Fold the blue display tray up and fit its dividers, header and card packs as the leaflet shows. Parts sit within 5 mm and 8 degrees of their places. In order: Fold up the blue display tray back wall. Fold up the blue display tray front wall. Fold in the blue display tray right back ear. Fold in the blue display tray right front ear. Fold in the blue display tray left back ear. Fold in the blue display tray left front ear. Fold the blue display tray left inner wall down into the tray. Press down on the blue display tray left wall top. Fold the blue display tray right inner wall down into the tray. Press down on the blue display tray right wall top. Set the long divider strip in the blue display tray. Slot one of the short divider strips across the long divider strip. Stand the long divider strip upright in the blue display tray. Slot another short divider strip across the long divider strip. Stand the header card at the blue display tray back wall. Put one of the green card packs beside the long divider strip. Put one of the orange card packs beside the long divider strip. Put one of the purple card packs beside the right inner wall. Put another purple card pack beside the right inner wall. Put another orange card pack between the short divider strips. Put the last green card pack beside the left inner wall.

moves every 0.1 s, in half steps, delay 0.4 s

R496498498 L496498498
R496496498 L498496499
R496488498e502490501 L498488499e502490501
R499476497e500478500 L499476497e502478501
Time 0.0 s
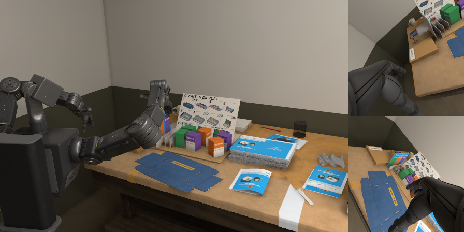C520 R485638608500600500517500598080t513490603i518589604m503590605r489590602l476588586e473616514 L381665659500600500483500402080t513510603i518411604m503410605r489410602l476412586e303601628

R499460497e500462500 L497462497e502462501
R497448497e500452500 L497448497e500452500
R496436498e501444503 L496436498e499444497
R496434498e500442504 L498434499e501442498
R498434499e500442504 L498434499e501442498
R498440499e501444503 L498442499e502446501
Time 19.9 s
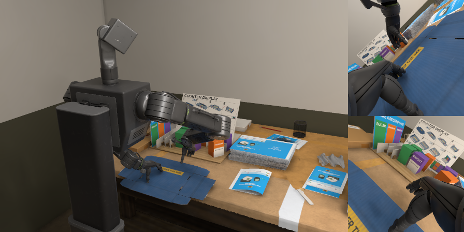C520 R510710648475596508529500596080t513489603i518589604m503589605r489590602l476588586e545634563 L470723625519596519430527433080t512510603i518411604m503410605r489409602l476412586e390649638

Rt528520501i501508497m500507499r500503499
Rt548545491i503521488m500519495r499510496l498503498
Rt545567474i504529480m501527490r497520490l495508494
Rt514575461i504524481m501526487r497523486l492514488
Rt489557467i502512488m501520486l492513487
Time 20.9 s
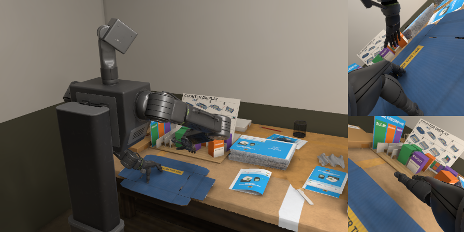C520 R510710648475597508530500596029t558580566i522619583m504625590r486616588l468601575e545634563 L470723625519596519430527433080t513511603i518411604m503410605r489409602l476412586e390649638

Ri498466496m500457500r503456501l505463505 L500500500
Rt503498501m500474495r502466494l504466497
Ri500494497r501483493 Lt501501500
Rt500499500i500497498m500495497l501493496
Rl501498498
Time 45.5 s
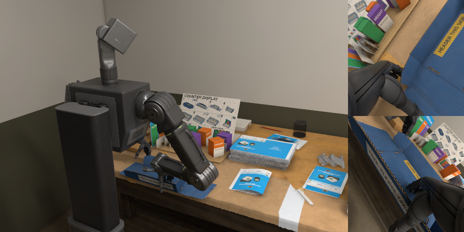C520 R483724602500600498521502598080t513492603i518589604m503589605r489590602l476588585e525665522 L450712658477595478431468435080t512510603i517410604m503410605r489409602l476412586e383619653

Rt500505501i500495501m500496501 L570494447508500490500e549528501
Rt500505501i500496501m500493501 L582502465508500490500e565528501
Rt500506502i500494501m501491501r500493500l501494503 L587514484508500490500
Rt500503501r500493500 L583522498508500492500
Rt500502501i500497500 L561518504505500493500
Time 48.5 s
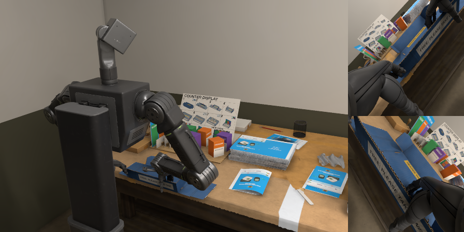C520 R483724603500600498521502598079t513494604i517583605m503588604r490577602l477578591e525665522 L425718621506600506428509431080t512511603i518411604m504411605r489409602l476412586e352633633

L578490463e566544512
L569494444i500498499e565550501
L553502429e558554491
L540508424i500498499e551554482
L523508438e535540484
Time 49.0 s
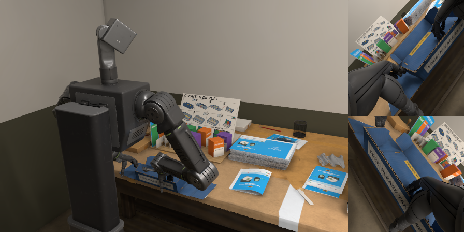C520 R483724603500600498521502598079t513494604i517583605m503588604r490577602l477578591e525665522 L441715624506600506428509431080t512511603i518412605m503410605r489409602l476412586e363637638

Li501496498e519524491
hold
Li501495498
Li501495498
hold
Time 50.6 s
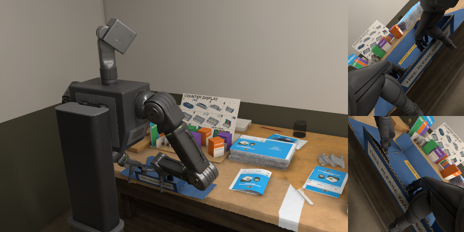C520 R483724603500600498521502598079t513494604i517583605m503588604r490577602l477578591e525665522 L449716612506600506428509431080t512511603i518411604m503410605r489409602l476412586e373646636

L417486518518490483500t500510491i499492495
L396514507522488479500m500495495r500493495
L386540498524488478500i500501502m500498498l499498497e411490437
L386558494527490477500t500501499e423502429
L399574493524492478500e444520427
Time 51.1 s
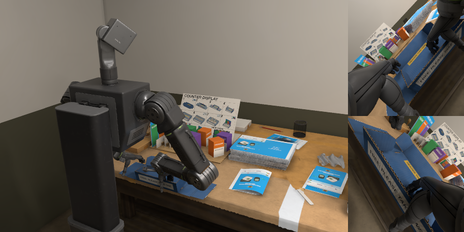C520 R483724603500600498521502598079t513494604i517583605m503588604r490577602l477578591e525665522 L441708617512599512431517430080t512530591i518389588m503391593r489392590l475397572e362639635

L416588493524494479500e463536426
L439604496520494482500e488556426
L461616501519496486500e509570426
L479618509516498487500e528576432
L494612515513498490500
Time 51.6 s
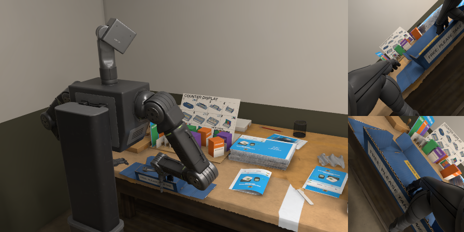C520 R483724603500600498521502598079t513494604i517583605m503588604r490577602l477578591e525665522 L421719618525592529440539430080t513531589i518390589m503390591r489389588l475397572e348640623

L506592526510498491500
L518570535509498495500
L528542548
L534518555503500499500
L527498544
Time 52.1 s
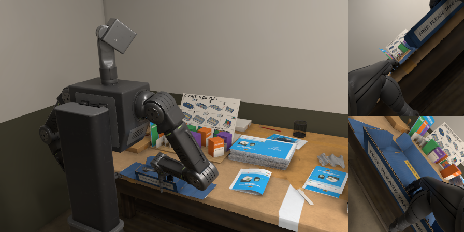C520 R483724603500600498521502598079t513494604i517583605m503588604r490577602l477578591e525665522 L417741620533585540446552434080t513531589i518390589m503390591r489389588l475396572e353654610

L515484526
L506466511
L503448503
L504438500
L506432496
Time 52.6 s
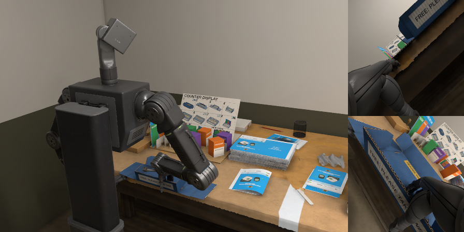C520 R483724603500600498521502598079t513494604i517583605m503588604r490577602l477578591e525665522 L422745629535584542447554435080t513531589i518390589m503390591r489389588l474396572e358658611

L512432492499500502500
L519434491497500503500m500498499
L525436487493500506500e481470520
L532438485491500507500i500498499
L537442483487500510500
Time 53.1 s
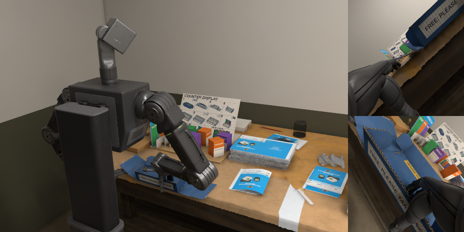C520 R483724603500600498521502598079t513494604i517583605m503588604r490577602l477578591e525665522 L422734629534584542447554435080t513531589i518390590m503390591r489389588l474396571e352651614

L542446483486500512500m500501500
L548450483484502513500i501498499
L550456484484502513500
L540470488487502510500i501499499
L525482493
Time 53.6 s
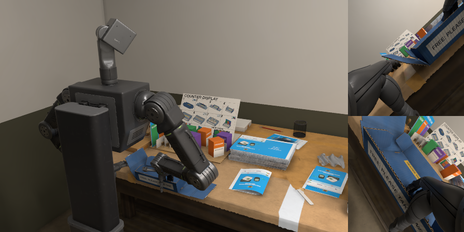C520 R483724603500600498521502598079t513494604i517583605m503588604r490577602l477578591e525665522 L428722626529589536444546431080t513531589i517390590m503389590r489389588l474396571e349646617

hold
hold
hold
L516490528486502498500t500497503i501503503m500502503r500504503l501503503
L532482559471504497500t500492507i500509507m500508507r500510507l502508508
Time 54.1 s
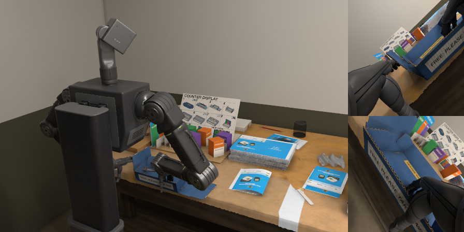C520 R483724603500600498521502598079t513494604i517583605m503588604r490577602l477578591e525665522 L434717624524593529441537428080t513531589i517389590m503390591r489389588l474395571e350646619

L545474586458504496500t500489509i500513510m500511509r500513509l502511511
L552472593455504499500t500490507i500514509m500513509r500513509l501511509e517450563
L556474595454502502500i500513508m500513508r500512507l500505504e531454567
L559478594455502505500t500496502i500506504m500506503r500505503l500505503e544458570
L564482591457500510500t500496503i500505503m500506503r500505503
L567486590459500515500t500494503l500502501
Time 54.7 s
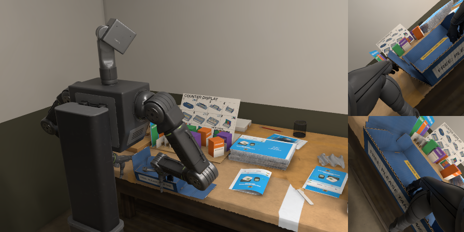C520 R483724603500600498521502598079t513494604i517583605m503588604r490577602l477578591e525665522 L439715632525596514441527424080t513523596i517400598m504398598r489399596l477406581e351640626

L569492585460502523500m499500500
L568496580461504525500t500493502i501505502m500504501r500501500
L569498570465508527500t500488502i500507502m500505501
L565498557468512526500t500487502i500508502m500506501
L561498540472518525500t500502500i500496499m500498500l500501501
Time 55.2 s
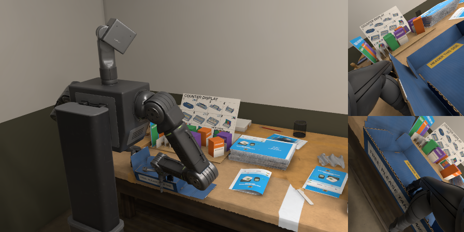C520 R483724603500600498521502598079t513494604i517583605m503588604r490577602l477578591e525665522 L451712650520597485439500420080t513514602i517411604m504410605r489409602l477412585e363633640

L555498525477524525500t500509499
L550498510480532522500t500510498l500500501e598486519
L543498496484536517500t501506498e584492511
R503510497492500503500 L525494480489528511500
R504510500490500502500 L507492466496516505500l500498499
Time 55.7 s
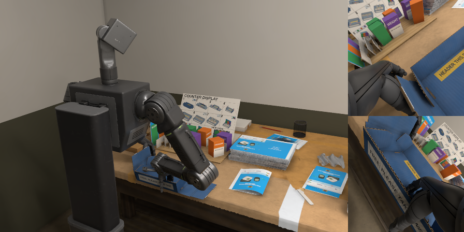C520 R483724603500600498521502598079t513494604i517583605m503588604r490577602l477578591e525665522 L463712662501592462436471429080t512506604i517415605m503412605r489410602l476412586e385628650

R506508502488500504500 L492492458500506500500t501499500
R507508505486500503500 L485492453503502497500t501499501
R508508506486500503500 L483492452504500495500t500498501
R510506508486502503500 L484494454t500498501
R510506506486502503500 L490496466502500496500i501499500
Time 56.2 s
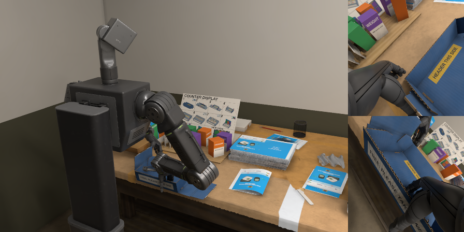C520 R483724603499600497521504598078t513494604i518582606m503586604r490577602l477578591e525665523 L468711660485588455428459444080t513514602i517412605m503410605r489410602l477413586e393626652

R510506508487502501500 L498498478
L511500483501502503500t500499500
L523498481504504506500
R507510499 L531498476507504509500
L537498472510506508500i501502501
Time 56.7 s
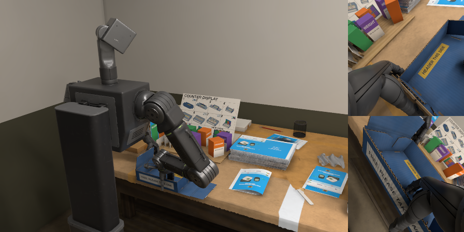C520 R484723605497600491520510597074t513493604i518579606m504581605r490577602l477578591e526665527 L465710652487590457427462443080t513511603i517410604m503410605r489410602l477412585e388626652

L538500470514506508500
L539502469520508504500i502504502e545502501
L538504466529508499500t509499501
L535508467535508493500t512498502i502505502
L531512467540506486500t515497502
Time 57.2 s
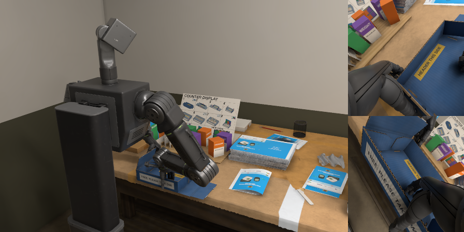C520 R484723605497599488520512597072t513493604i518577606m504579605r490577602l477578591e526665527 L469710649483590461427462444080t507511602i517408603m503410605r489410602l477412585e394627652

L524518473543504481500t516496502i502505502
L515522478546504478500t514495503
L508524486544502477500t510495502
L499526497538494481500t506495502
L495526513528486485500t503495501
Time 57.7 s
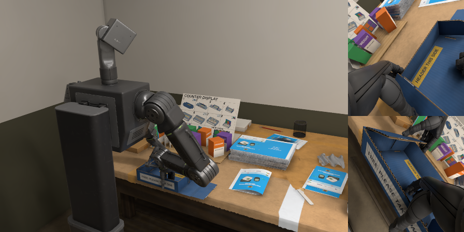C520 R484723605497599489520512597072t513493604i518577606m503579605r490577602l477578591e526665527 L475711644484597482423476441080t509512602i517410604m503410605r489410602l477412585e398630651

L491526527515472491500t500496501
L491524537502462496500i500501500e504520486
L491518537492454499500t496497501i500499500e508514490
Rm500501500 L490512535487452501500t495497501i499497499e509508495
L487510527485452500500t493497501e507510494
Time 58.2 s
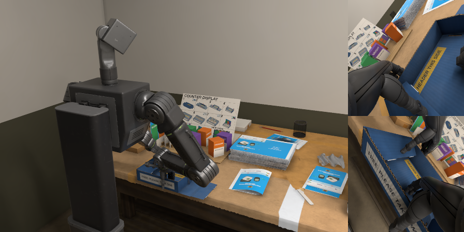C520 R484723605497599488520512597073t513493604i518578606m504580605r490577602l477578591e526665528 L477715644496600506424501436080t522510604i519412605m503410605r489410602l477412585e396638646

L486510522485452500500t491497500i499497499
L483508519485452500500t490496500
L482506518486452498500t490496500
L479506513487452499500t491495500
L478506511490452498500t490497500
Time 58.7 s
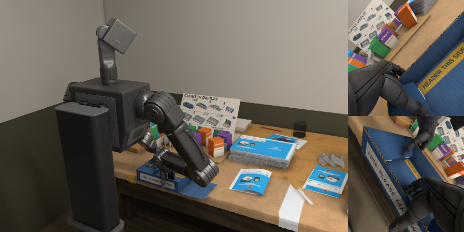C520 R484723605497599488520512597073t513493604i518578606m504580605r490577602l477578591e526665528 L475718650495600498447496415080t521510603i518412605m503410605r489410602l477412585e397641645

L477506508490450498500t491497500
L477504503492450499500t491496500e499510493
L474504500494450500500t492496500e500510494
L474502496497452501500e507500499
L473502491498452504500e521480513
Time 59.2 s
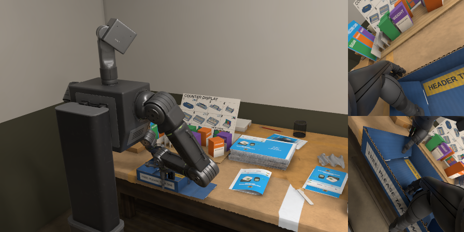C520 R484723605497599488520512597073t513493604i518578606m504580605r490577602l477578591e526665528 L472719653499599487478487403080t514509603i518411604m503410605r489410602l477412585e397643643

L473502487500452506500e543448531
L471500486501450507500e563426541
L471498486502450510500t495498500e575420540
L470498483504450512500e584424528
L474500479505452515500t497498500e590434513
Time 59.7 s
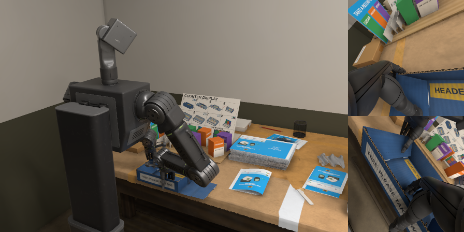C520 R484723605497599488520512597073t513493604i518578606m504580605r490577602l477578591e526665528 L467720652504599484513484402080t512507603i518411604m503410605r489410602l477412585e400642644

L477502471508454518500t497498500e600442500
L483504467509458521500e600454487
L489504474506470518500t498498501e578472485
L495502485504482510500e544488488
R503510499 Lt500498501e518494494
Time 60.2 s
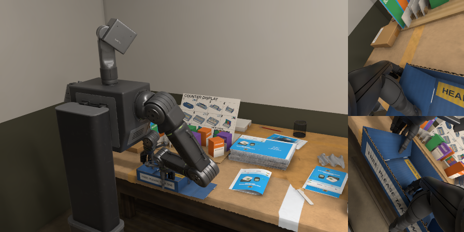C520 R484723605497599488520512597073t513493604i518578606m504580605r490577602l477578591e526665528 L462720648503599487546487412080t511507603i518411604m503410605r489410602l477412585e415628649

Lt500499500
Lt501499500
hold
Lt501499500
Lt501499500
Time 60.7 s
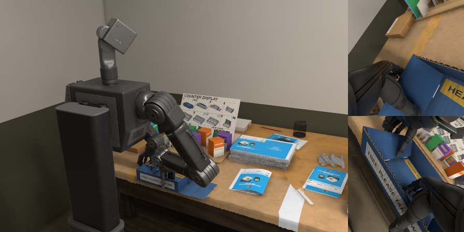C520 R484723605497599488520512597073t513493604i518578606m504580605r490577602l477578591e526665528 L460720644497600491561494421080t510507604i518411604m503410605r489410602l477412585e425624647

Lt502499500
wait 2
Lt501505499i500504501m500505500r500505500l500503502
Lt501506499i500505501r500506500l500504502
Lm500505500r500506500
Li500505500m500505500r500506500l500502501
Li500505500m500505500r500506500l500499499
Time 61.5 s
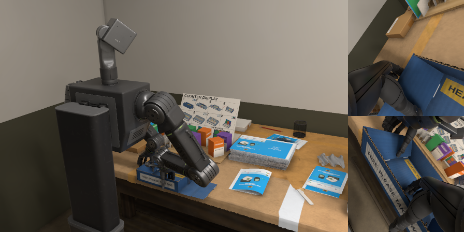C520 R484723605497599488520512597073t513493604i518578606m504580605r490577602l477578591e526665528 L460720644497599490561494421080t512508603i518411604m503410605r489410602l477412585e425624647

Li500505500m500505500r500506500l500498499
Li500505500m500505500r500506500
Li500505500m500505500r500506500
Li500505500m500505500r500506500
Li500505500m500505500r500506500
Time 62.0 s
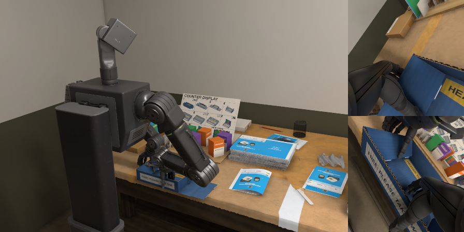C520 R484723605497599488520512597073t513493604i518578606m504580605r490577602l477578591e526665528 L460720644497599490561494421080t513514602i518420605m503419605r489420602l477416587e425624647

Li500505500m500505500r500505500
Li500505500m500505500r500505500
Li500505500m500505500r500505500
Li500505500m500505500r500505500
Li500505500m500505500r500505500l500497498
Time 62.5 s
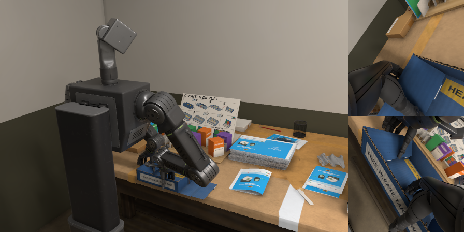C520 R484723605497599488520512597073t513493604i518578606m504580605r490577602l477578591e526665528 L460720644497599490561494421074t513514602i518428605m503426605r490430602l477414587e425624647

Li500505500m500505500r500505500
Li500505500m500505500r500505500
Li500505500m500505500r500505500l500498499
Li500505500m500505500r500504500
Li500505500m500505500r500504500
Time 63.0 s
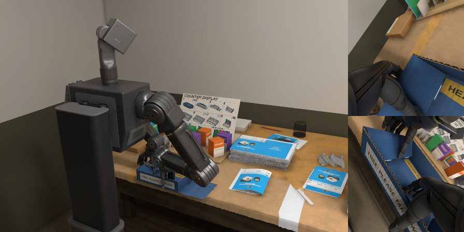C520 R484723605497599488520512597073t513493604i518578606m504580605r490577602l477578591e526665528 L460720644497599490561494421067t513514602i518436605m504434605r490437602l477412586e425624647

Li500505500m500505500r500504500
Li500505500m500505500r500504500
Li500505500m500505500r500504500
Li500505500m500505500r500504500
Li500506500m500505500r500504500
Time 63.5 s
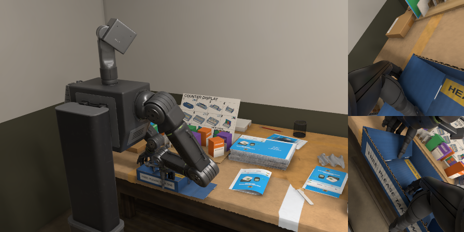C520 R484723605497599488520512597073t513493604i518578606m504580605r490577602l477578591e526665528 L460720644497599490561494421059t513514602i517443605m504442605r490444602l476410584e425624647

Li500506500m500505500r500504500
Li500501500m500505500r500505500
Li500500499m500505500r500505500
Lm500505500r500505500
Lt499495502i500504499m500502500r500504500l500502501
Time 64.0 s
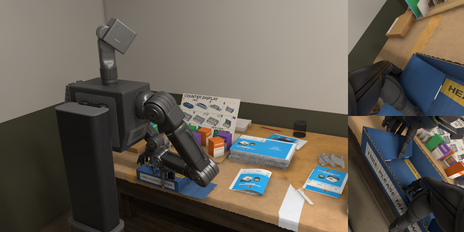C520 R484723605497599488520512597073t513493604i518578606m504580605r490577602l477578591e526665528 L460720644497599490561494421052t513514602i518450606m504450605r490450602l476410584e425624647

Lt500490503i500507498m500501499r500503500
Li500507498
Lt500490503i500508498m500502498r500502500l500499499
Lt500490503i499510498m500505499l500498499
Lt500488503i499512497m500506498r500503500
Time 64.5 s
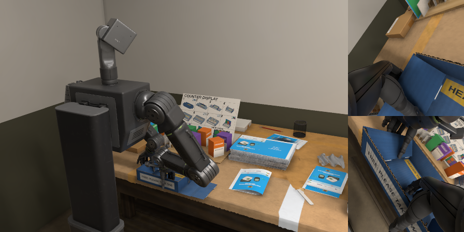C520 R484723605497599488520512597073t513493604i518578606m504580605r490577602l477578591e526665528 L460720644497599490561494421049t513514602i518450606m504455606r490457602l477411585e425624647

L503500499i499512496
Lt500489503i499513496m500505498l500502501
L505502498t500490502i499513495
Lt500489502i499513495m501505498
Lt500489502i499514494l500499499
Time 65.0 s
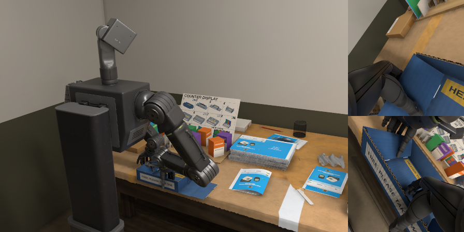C520 R484723605497599488520512597073t513493604i518578606m504580605r490577602l477578591e526665528 L460720645497600491561495421039t513507604i518453606m503457605r490460602l476410584e425624647

Lt500489502
Li498514494m500505498
L507500494t500489501i497515493
Lt500489501
Lt501489501i497516493
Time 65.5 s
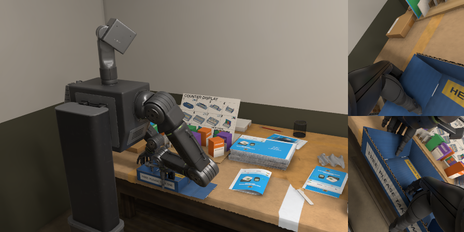C520 R484723606497599488521512597073t513493604i517578606m504580605r490577602l477578591e526665528 L460720645496600491561495421032t513501606i519455606m504459605r490461602l476411585e425624647

L507502494t501489501
L507502494t501488500i499516492m501505497
L507502494t501486500i500518492m501507497
Lt501486500i500518492
Lt501485500i500518492
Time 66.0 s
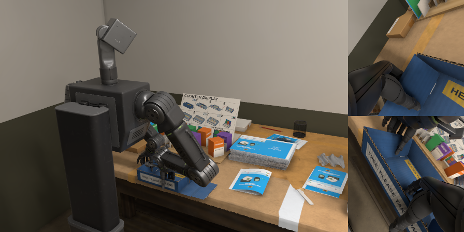C520 R484723606497599488521512597073t513493604i517578606m504580605r490577602l477578591e526665527 L460720645496600491561495421026t513496607i517455606m503459605r490461602l476411584e425624647

Lt500484500i498519491
L509502495t500483500i497520491
Lt500482499i498520490
L509502493t500481499i497521490
Lt500480498
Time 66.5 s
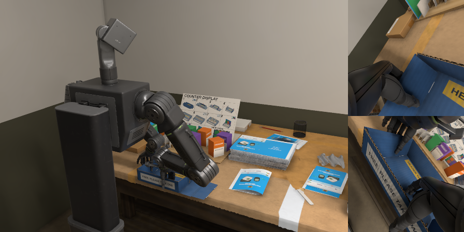C520 R485723605497599488521512597073t513493604i516577606m503580605r490577602l477578591e526665527 L460720645496600491561495421021t514492607i518456606m504460605r490461602l476411584e425624647

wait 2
L506502496
L503502497m500506497
L501502498t500480498
L500500500
L501498498
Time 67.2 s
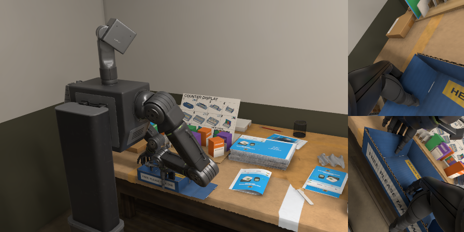C520 R485723605497599488521512597073t513493604i516577606m503580605r490577602l477578591e526665527 L460720645496600491562495421020t514491607i518456606m504460605r490461602l476411584e426624647

L501496498
L502494496i497519490m500504498
L503492497
L503492497t500479497i497520490m500505498
L502490496
L502490496t499479497
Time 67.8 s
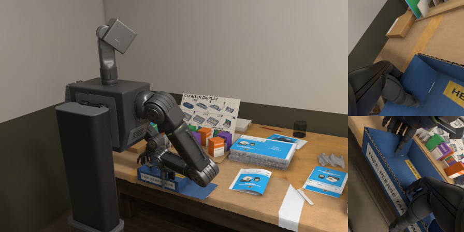C520 R485723605497599488521512597073t513493604i516577606m504580605r490577602l477578591e526665527 L460720645496600491561495421019t514491607i518457606m504461605r490461602l476411584e425624647

L501490498m501506497
L501492498t501466487i497523488m502507497e504492502
Le504490502
Li497522489
Lt500468488
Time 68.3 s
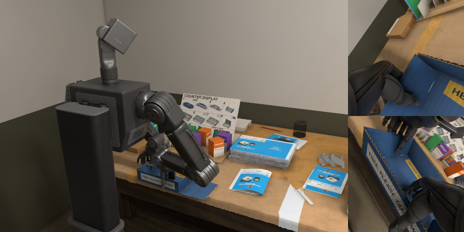C520 R485723606497599489521512597073t513493604i516578606m504580605r490577602l477578591e526665527 L460719645496600491561495421018t514489607i518456606m502460606r490461602l476411584e425623647

Lt501469489
Lt501471489
hold
hold
L501494498
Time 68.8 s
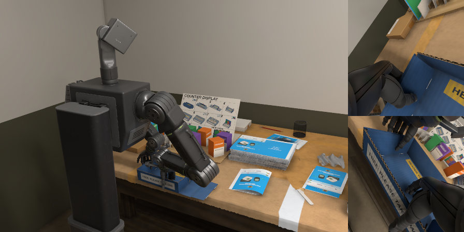C520 R485723606498599489521511597074t513493604i516578606m504581605r490577602l477578591e526665527 L460719645496600491561495421011t514481604i518456606m505460607r490461602l476411584e426623647

L501492498t502477489
L501490498
L501488498
hold
hold
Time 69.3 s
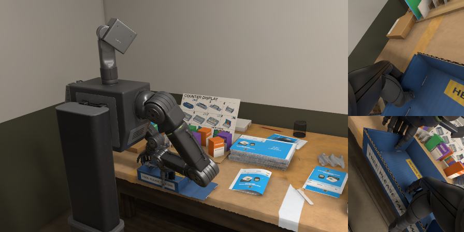C520 R485723606498599489521511597074t513493604i516578606m503581605r490577602l477578591e526665527 L460719645496600491561495421004t514476603i518457606m505461606r490461602l476411584e425622648

hold
Li497520490m499508496
hold
hold
L503500499498502499500
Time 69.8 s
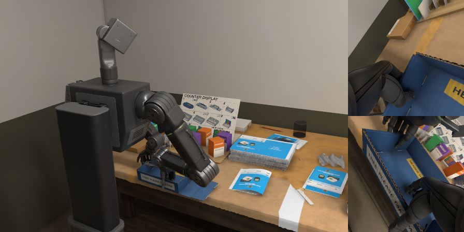C520 R485723606498599489521511597074t513493604i516578606m503581604r490577602l477578591e526665527 L460718645496600491561495421004t514476602i518457606m505461607r490461602l476411584e425622648

L506508500
L508514501498504499500
L508518501
L508520501500504500500
L509520499
hold
L507518499499502497500t502479492i496522488m499510493
hold
